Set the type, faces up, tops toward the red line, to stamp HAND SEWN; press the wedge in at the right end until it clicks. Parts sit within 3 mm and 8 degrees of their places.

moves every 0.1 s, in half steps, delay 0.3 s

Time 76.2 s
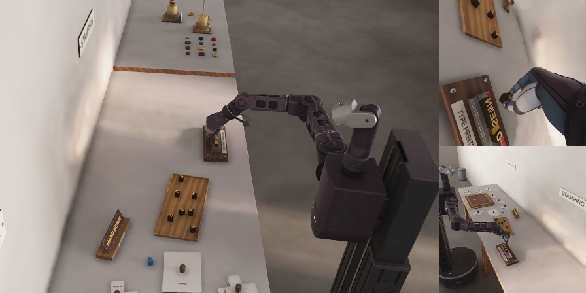C536 R518779656485594531408498460006t513525604i513551606m505537555r492535549l482534544e607728632

R514508558500532500500
R511516544502524499500
R507520519502514499500
R504518498
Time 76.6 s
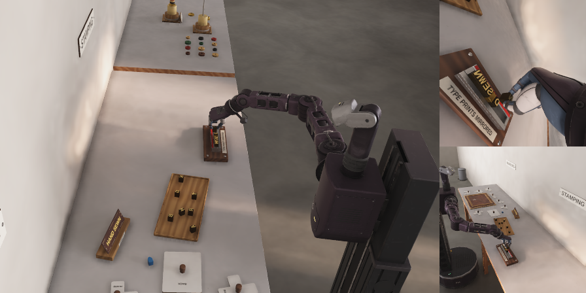C536 R521780671494594534401498489006t513525604i513551606m505537555r492535549l482534544e605728632

R501510493
hold
hold
hold
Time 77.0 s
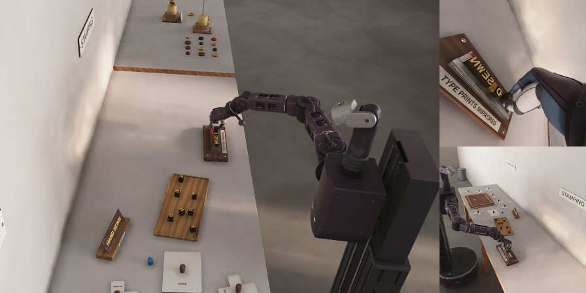C536 R522784674497594535400498495006t513525604i513551606m505537555r492535549l482534544e605729632

hold
R500500496
R501504493500498500500
R501506493
R502508495
R501508493
R501510493
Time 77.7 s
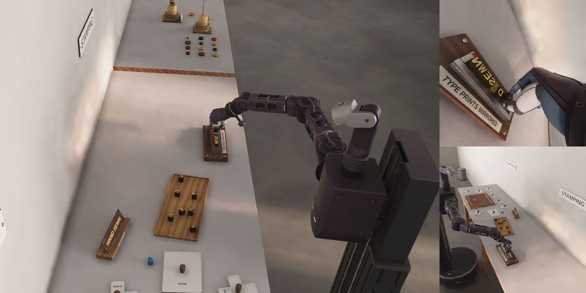C536 R522785673496594535400498494006t513525604i513551606m505537555r492535549l482534544e605729632

R501508493
R502508495
hold
hold
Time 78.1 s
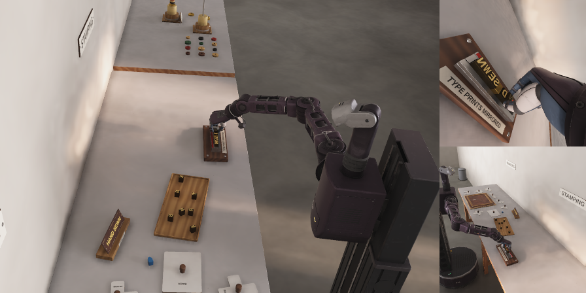C536 R522787672496594535400498494006t513526604i513551606m505537555r492535549l482534544e605730632

hold
Rt500504499i501495498
R501496497t501500500i500499500
Rt500498500i500502500
R501494497t500496500i500504500
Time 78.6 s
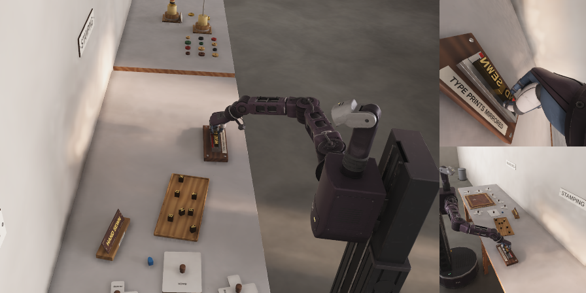C536 R522788672496594535400498494006t513526604i513552606m505537555r492535549l482534544e605730632

R501482497t500489500i500512499m500500502r500500502l500500501
R500468491500498500500t500490500m500499504r500500503l500500502
R495462460500496500500t500495500i500507499m500500504l500500503
R490462424500494500500m500500505r500500503
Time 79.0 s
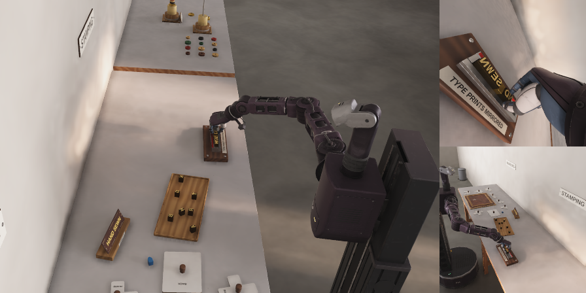C536 R522787672496594535400498494010t513523604i513554606m505537555r492535549l482534544e605729632

R488474394500490500500i500499500m500500504
R485488375500488500500l500500501
R484496369498486501500r500500502l500500501
R484500367497484499500l500500501
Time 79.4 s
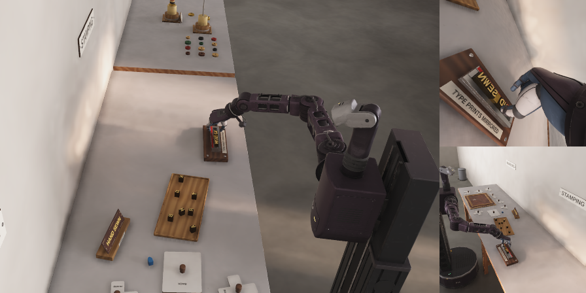C536 R521780661495593535400498490022t513516604i513563605m505537560r492535552l481534547e609727632

R484500367499484498500
R484500367499482498500
R484500367498482501500r500499501
R483502370498482501500
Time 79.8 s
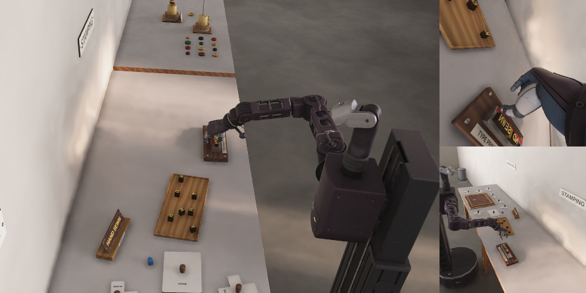C536 R517779634491594534402498480021t513516604i513563605m505536562r492535554l481534548e608728632

R484500367499482498500e438504493
R484500369499482498500l501498502e430502486
R484498369500482500500e422508479
R485502370499482498500l500500501e417514473
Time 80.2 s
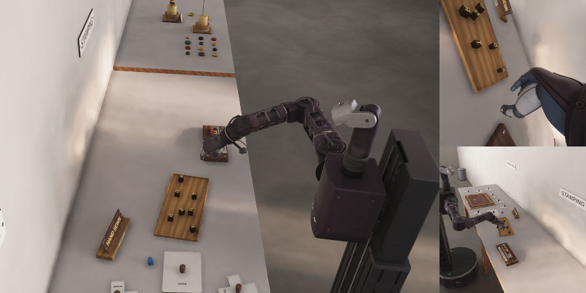C536 R514779606487594532405498468021t513516604i513563605m505536562r492534555l481534548e598730631

R484500371497482499500l500500501e412514464
R484500369498484501500e407514455
R484502369500484500500l501500500
R485504370500484500500
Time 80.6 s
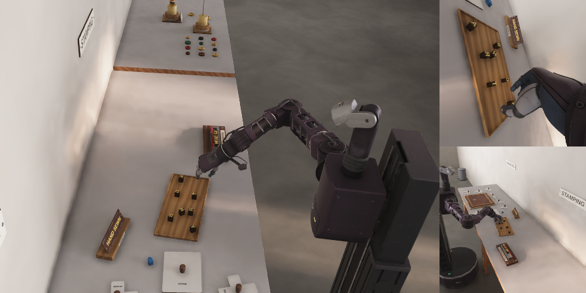C536 R510779579484594530411499455021t513516604i513563605m505536562r492534555l482533550e580732625

R485512384500488500500
R488524398500490500500
R493536425500492500500
R497542450498494501500e476526467
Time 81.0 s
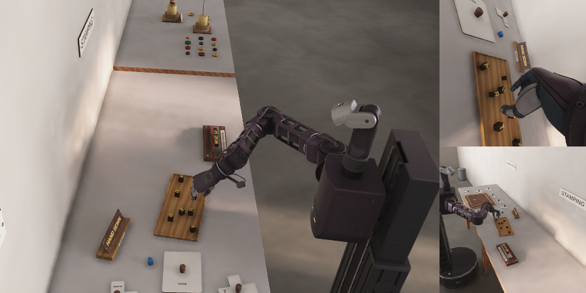C536 R506780552480594528416499446021t513516604i513563605m505536562r492534555l482533550e560736612

R501538475498496501500e492520484
R501528488e497510495
R501516497500498500500e502508499
hold
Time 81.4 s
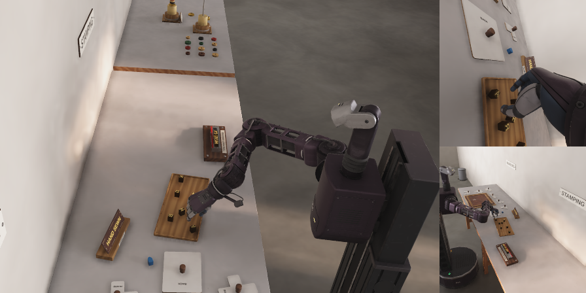C536 R505788537479594527419499441021t513516604i513563605m505536562r492534555l482533550e553742604

hold
hold
hold
R498508496t500505500i500495500
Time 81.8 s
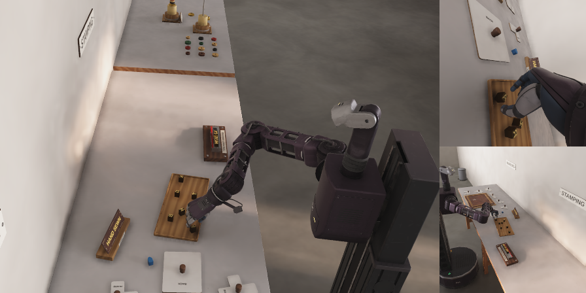C536 R505791537479594526420498441021t513516604i513563605m505536562r492534555l482533550e554743603

R497518495500502500500
R497524495i500495500
R498520496500502500500t500504500i500495500
R501510497t500504500i500495500
Rt499504500i500495500
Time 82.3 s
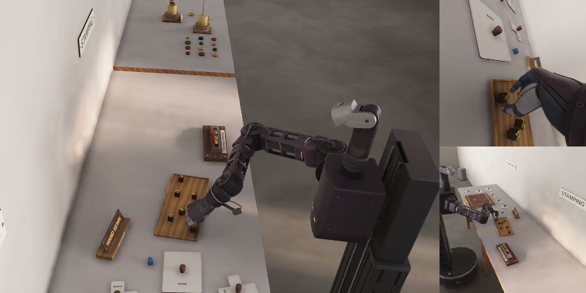C536 R504794536479594526419499441014t513520604i513558605m505536562r492534555l482533550e553745602

R502500499t499504500i500495500
Rt499504500i500495500
Rt500501500i500497500
Rt501504498i501495498
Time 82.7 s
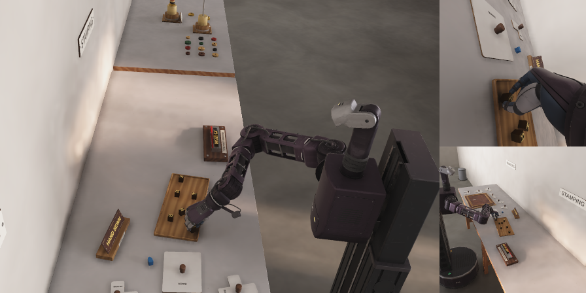C536 R504795536479594526419498442008t513524605i513553606m505536562r492534555l482533550e553746602

Rt501507498i501492497m500500497r500500497l500500498
Rt501508498
Rt501509498
Ri501493498m500500497r500500498l500500498
Rr500500498
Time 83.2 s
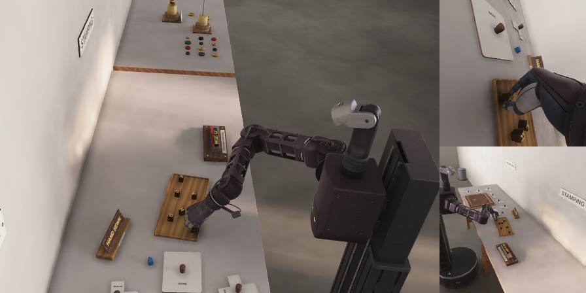C536 R504795536479594526419498442007t513524604i513551605m505536561r492534554l482533549e554746602

Rm500500497r500500498l500500498
R501496497
R501484497i501492498m500500498r500501498l500501498
R501466502
R504444516500502500500
